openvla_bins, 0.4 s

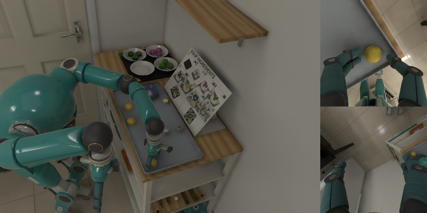R -164 240 786, -6 72 70, 15 -68 72, 126, tips 0 -75 146, 12 74 147, -12 74 147. L -35 248 1195, -6 72 69, -33 64 -69, 59, tips 0 39 145, 12 -37 146, -12 -37 147. Base. Camera 1039, 7 -72 -69

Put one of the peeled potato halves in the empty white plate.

128 128 128 128 128 128 255 128 128 128 128 128 128 128 128 128 128 131 131 128 128 128 110 128 124 128 128 132 128 128 132 128 128 128 128
